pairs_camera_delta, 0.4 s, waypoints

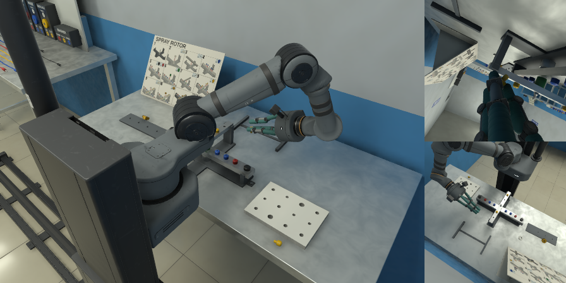R 148 -55 1131, -63 -3 77, 9 99 12, 19. Base. Camera 777, -1 -79 -61

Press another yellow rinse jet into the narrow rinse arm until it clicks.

position x=-62 y=-33 z=+35 rotation rx=+20.5 ry=-3.3 rz=+0.2 grip=-10 | base forward=+0 left=+0 turn_left=+0.0
